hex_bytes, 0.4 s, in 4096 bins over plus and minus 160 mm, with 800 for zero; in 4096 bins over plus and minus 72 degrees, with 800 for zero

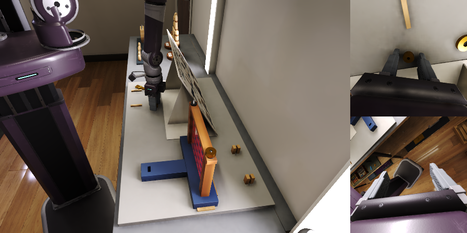R -467 282 223, 43 90 7, -27 21 -94, 94. L -85 572 763, 0 100 0, 26 0 97, 43. Base. Camera 602, 0 64 77, 100 -1 0

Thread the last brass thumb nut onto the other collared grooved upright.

8008008008008008000007FA7FE803800800800AD0800800800
